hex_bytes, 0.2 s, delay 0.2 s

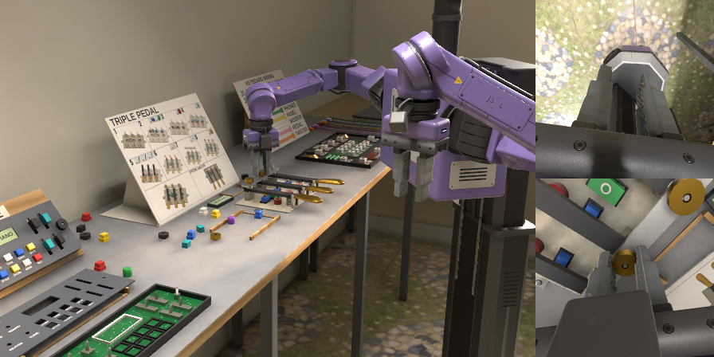R -20 530 1784, 0 100 0, -93 0 -36, 23. L 235 332 1004, 0 100 0, -76 0 65, 27. Base. Camera 597, 0 30 96, 100 0 0

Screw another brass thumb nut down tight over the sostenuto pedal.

8008008008008008009FB800800800800800800B53800800800
